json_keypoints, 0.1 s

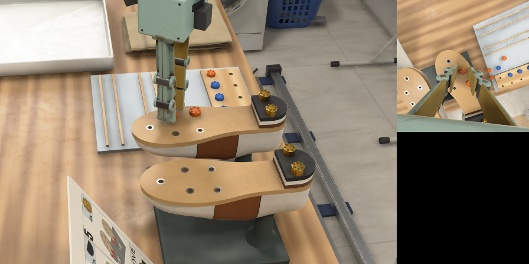R 659 -126 1056, 0 0 -100, -51 -86 0, 33. Base. Camera 818 810 1737, -17 -77 -62, -98 18 5
{"arm": {"points": [658.6, -126.2, 1175.7, 672.3, -103.4, 1055.8, 645.6, -148.9, 1055.7]}, "base": [0.0, 0.0, 0.000]}

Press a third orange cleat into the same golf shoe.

{"arm": {"points": [658.6, -152.7, 1200.7, 672.2, -129.8, 1080.8, 645.5, -175.3, 1080.7]}, "base": [0.1, 0.1, 0.000]}
